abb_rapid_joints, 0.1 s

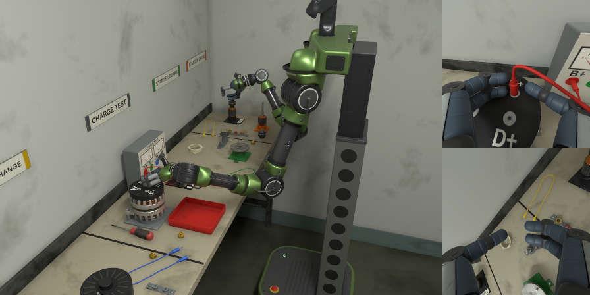R joints 25 9 133 49 -78 117, 581 -329 259, 71 -7 -70, -52 -72 -46, 25, tips 0 -22 130, 12 21 131, -12 21 131. L joints 38 12 102 65 -81 37, 650 459 165, 93 16 -33, 13 -98 -11, 25, tips 0 22 129, 12 -21 131, -12 -20 130. Torso joints 619. Base. Camera -121 1607 964, 32 -84 -44, -94 -35 -2
T_ROB_R: MoveAbsJ [25.4,8.6,133.4,49.5,-78.5,116.8], vmax, fine, tool0;
T_ROB_R: g_MoveTo 25.3;
T_ROB_R: Set_thumb [0.0,-21.9,129.7];
T_ROB_R: Set_index [11.5,20.5,130.7];
T_ROB_R: Set_middle [-11.5,20.5,130.7];
T_ROB_L: MoveAbsJ [37.8,12.0,101.9,64.7,-80.7,36.7], vmax, fine, tool0;
T_ROB_L: g_MoveTo 25.2;
T_ROB_L: Set_thumb [0.0,21.9,129.1];
T_ROB_L: Set_index [11.5,-20.6,130.5];
T_ROB_L: Set_middle [-11.5,-20.3,130.3];
Set_torso [618.9];
Set_base [0.0,0.0,0.0];

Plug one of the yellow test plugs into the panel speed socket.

T_ROB_R: MoveAbsJ [25.3,8.8,133.0,49.5,-78.5,117.0], vmax, fine, tool0;
T_ROB_R: g_MoveTo 25.5;
T_ROB_R: Set_thumb [0.0,-22.1,129.8];
T_ROB_R: Set_index [11.5,20.8,130.7];
T_ROB_R: Set_middle [-11.5,20.8,130.7];
T_ROB_L: MoveAbsJ [37.9,12.0,102.2,64.7,-80.9,37.0], vmax, fine, tool0;
T_ROB_L: g_MoveTo 25.9;
T_ROB_L: Set_thumb [0.0,22.4,129.3];
T_ROB_L: Set_index [11.5,-20.7,130.5];
T_ROB_L: Set_middle [-11.5,-21.6,130.1];
